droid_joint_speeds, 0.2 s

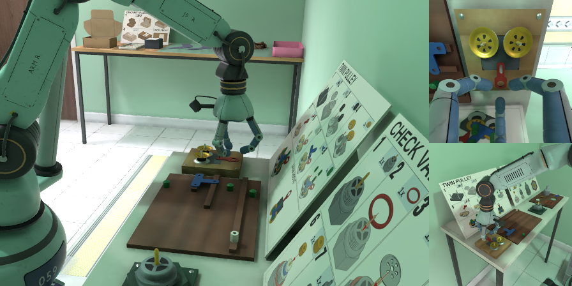R joints -32 8 100 -8 58 -31, 407 235 40, 4 3 -100, 39 92 4, 31, tips 0 -24 132, 21 11 132, -21 11 133. Torso joints 72. Base. Camera 598 -665 397, -24 91 -34, 96 27 3

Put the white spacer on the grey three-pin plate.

[0.21, -0.18, -0.08, 0.08, 0.23, -0.27, 0.78, 0.000, -0.002, 0.005, 0.000, 0.000, 0.000, 0.000, 0.000, 0.000, 0.000, 0.000, 0.000, 0.00]
